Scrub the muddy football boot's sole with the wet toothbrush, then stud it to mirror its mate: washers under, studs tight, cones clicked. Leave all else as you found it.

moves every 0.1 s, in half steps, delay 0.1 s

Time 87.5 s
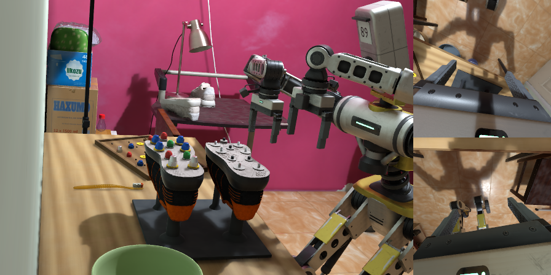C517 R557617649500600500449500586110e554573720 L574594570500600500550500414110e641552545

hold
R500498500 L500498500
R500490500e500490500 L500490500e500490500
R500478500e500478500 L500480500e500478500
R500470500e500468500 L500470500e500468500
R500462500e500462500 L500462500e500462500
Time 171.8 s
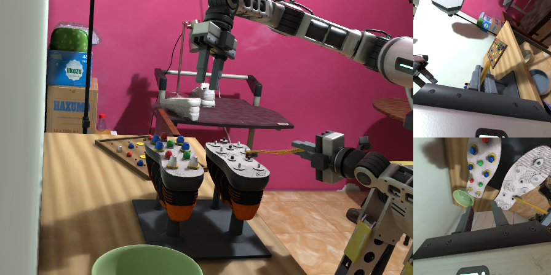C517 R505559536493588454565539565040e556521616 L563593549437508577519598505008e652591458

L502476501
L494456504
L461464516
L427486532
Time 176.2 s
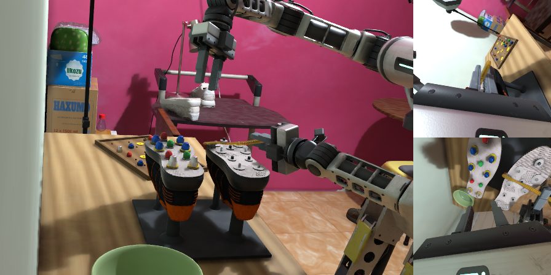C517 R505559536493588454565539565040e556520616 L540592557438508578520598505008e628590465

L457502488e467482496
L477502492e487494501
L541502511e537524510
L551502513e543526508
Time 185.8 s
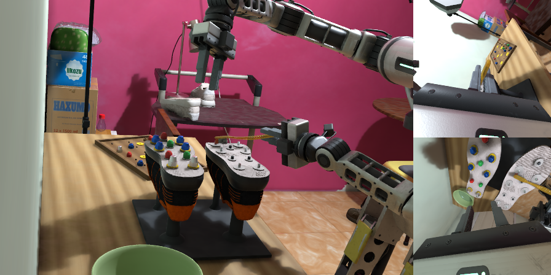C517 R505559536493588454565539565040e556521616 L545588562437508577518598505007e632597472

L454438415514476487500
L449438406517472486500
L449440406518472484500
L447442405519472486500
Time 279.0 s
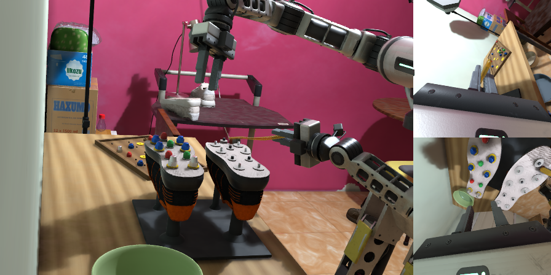C517 R505559536493589454565539565039e556520616 L556593574434509574519598505008e644608489

L467500490
L486502496
L535504509
L541502511
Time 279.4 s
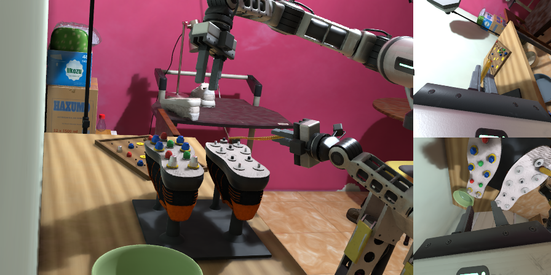C517 R505559536493589454565539565039e556520616 L555593574434509574519598505008e644608488

hold
L504502502
hold
L502498501
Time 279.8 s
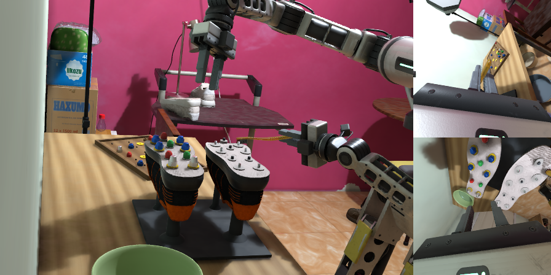C517 R505559536493588454565539565039e556520616 L559593575434509574519598505008e649609490

L502478501
L500458504499500497500
L489470510486500496500
L476496516470500494500
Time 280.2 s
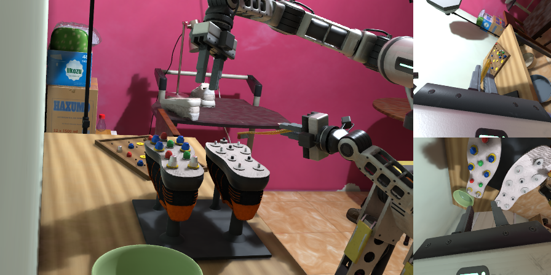C517 R505559536493588454565539565039e556520616 L559588576434512574521598504007e648609492

L468510519465500491500
L468514519465502491500
L476510516471502492500
L484510511478500495500
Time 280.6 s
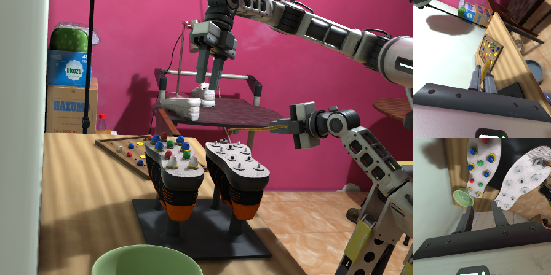C517 R505559536493588454565539565039e556520616 L552590580436534569527594479007e635608499

L493522506
L497534501
L501534498500500500500
L496524498
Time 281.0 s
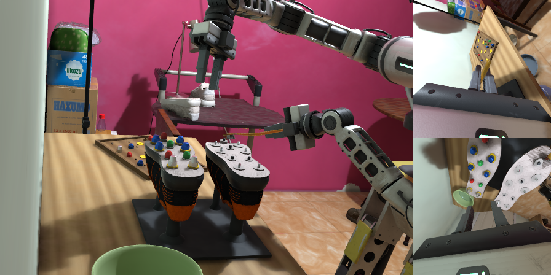C517 R505559536493588454565539565039e556520616 L551595581436540566529592472007e631607501

L473512493
L445508485
L433504480
L441502481e463484499
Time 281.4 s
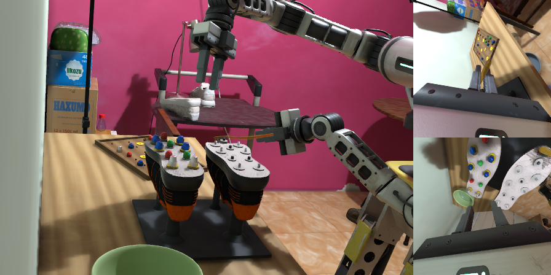C517 R505559536493588454565539565039e556520616 L543598579437539567528592472008e629606499

L492500494
L547500512
L575502519
L566502518
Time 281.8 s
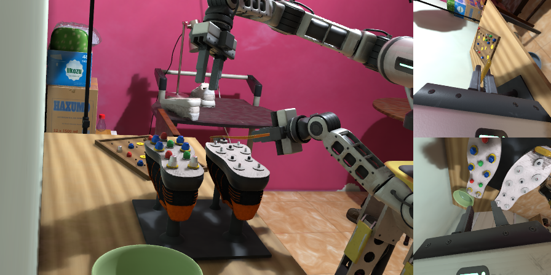C517 R505559536493588454565539565039e556520616 L544597579436539566528592472008e627605499

L514502504
L456502490
L428502480
L434502480e458482497
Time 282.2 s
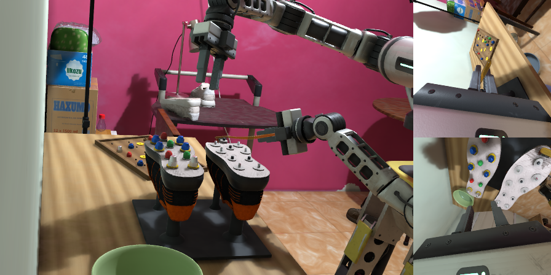C517 R506559536493588454565539565039e556520616 L544598579437539567528592472008e629606499

L487502494e496500505
L545500511e534516508
L575502519e552522511
L568502519e547518512
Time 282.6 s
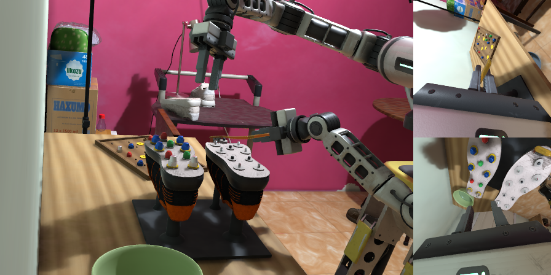C517 R505559536493588454565539565039e556520616 L544597579436539566528592472008e627605499

L514502504e507504503
L456502490e467488495
L428502480e449478491
L434500480e457480494
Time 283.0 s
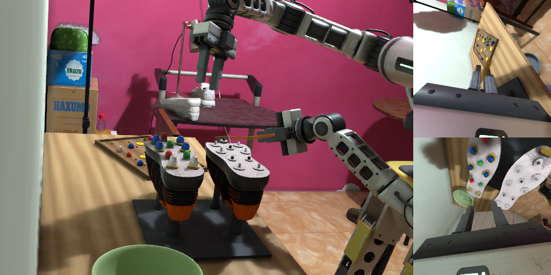C517 R506559536493588454565539565039e556520616 L544598579437539567527592472008e629606499

L487500494
L545500511
L573502518
L566502518
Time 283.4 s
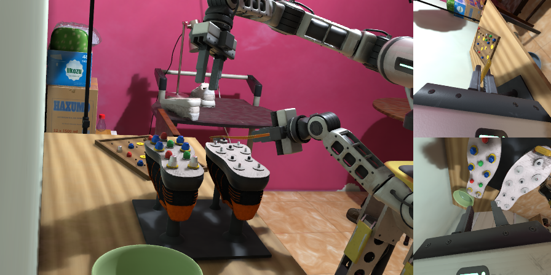C517 R505559536493588454565539565039e556520616 L544597579436539566528592472008e627605499

L514502504
L457502488
L428502480e451480496
L434502480e458482497
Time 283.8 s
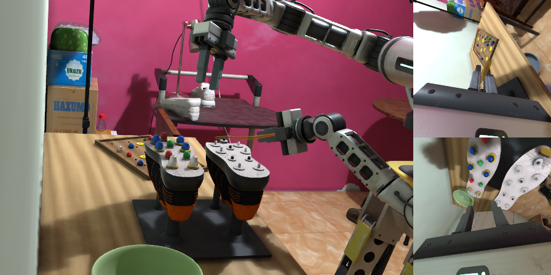C517 R506559536493588454565539565039e556520616 L544598579437539567528592472008e629606499

L487500494e492496503
L544500510e531514509
L570502519e549522513
L566502520e545518513
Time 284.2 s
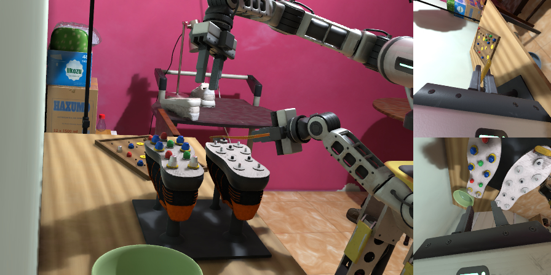C517 R505559536493588454565539565039e556520616 L542597578436539566528592472008e627605499

L539502510e526510509
hold
hold
L502502501
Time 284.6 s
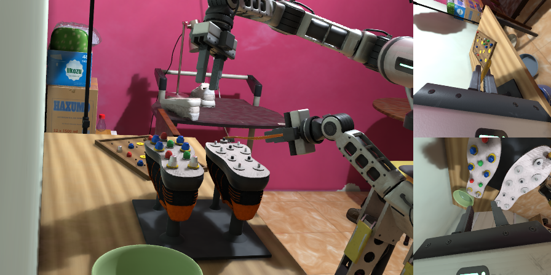C517 R505559536493588454565539565039e556520616 L551597581436539566528592472008e633608500

hold
hold
L473502493
L445502485
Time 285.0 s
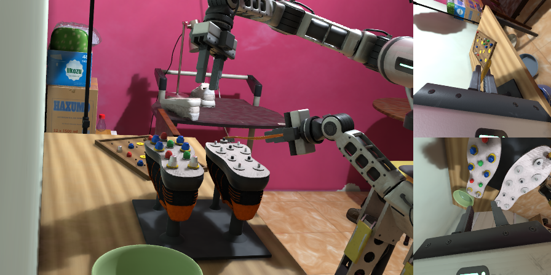C517 R506559536493588454565539565039e556520616 L551597581436539566528592472008e633608500

L429502478
L435500478501498498500
L488500493
L545500511
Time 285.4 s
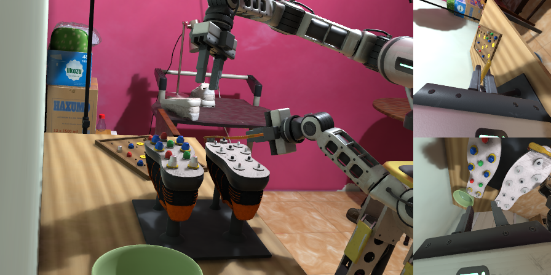C517 R505559536493588454565539565039e556520616 L538597577436540566528592472008e624604498

L572502520e553524519
L566502518
L514502504
L457502488
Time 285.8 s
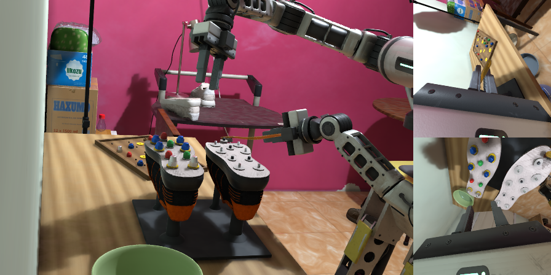C517 R506559536493588454565539565039e556520616 L550597580436539566528592472008e633607500

L428502480
L434502480
L487500494
L544500510
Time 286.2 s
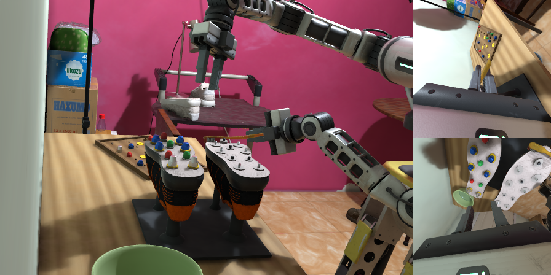C517 R505559536493588454565539565039e556520616 L538598577436539566528592472008e624604498

L572502520e553526519
L568502519
L514502504
L457502488
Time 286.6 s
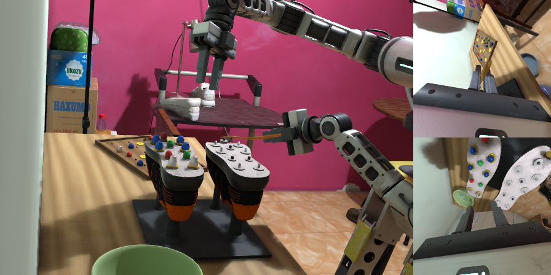C517 R506559536493588454565539565039e556520616 L550597581436539566528592472008e632607500

L428502480
L434502480
L487500494
L545500511
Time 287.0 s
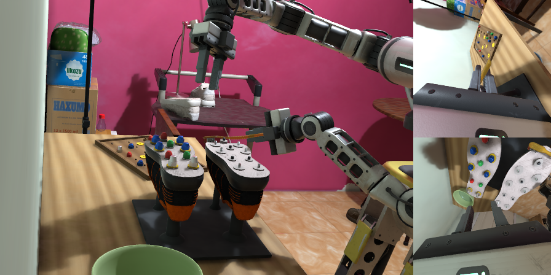C517 R505559536493588454565539565039e556520616 L538598577436540566528592472008e624604498

L575502519
L566502518e551520518
L514502504e512506512
L456502490
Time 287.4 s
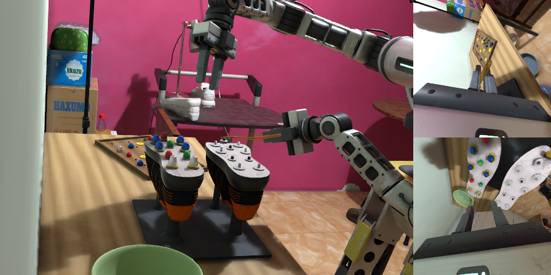C517 R506559536493588454565539565039e556520616 L550597580436540566528592472008e632607500

L428502480
L434500480
L487500494
L545500511
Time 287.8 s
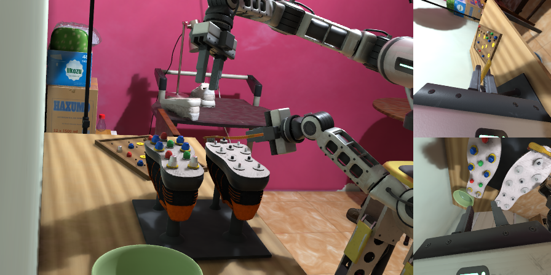C517 R505559536493588454565539565039e556520616 L538597577436540566529592472008e624604498

L570502519
L565502517
L539502510
hold
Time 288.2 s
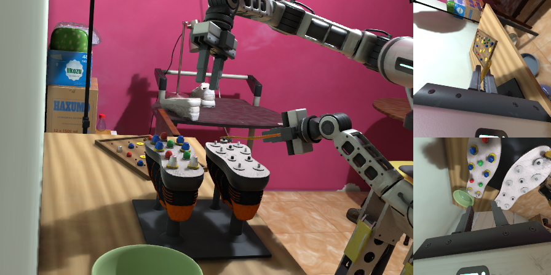C517 R506559536493588454565539565039e556520616 L550597581436539566528592472008e631607499

hold
L502502501
L498502499
L475502493e487496505
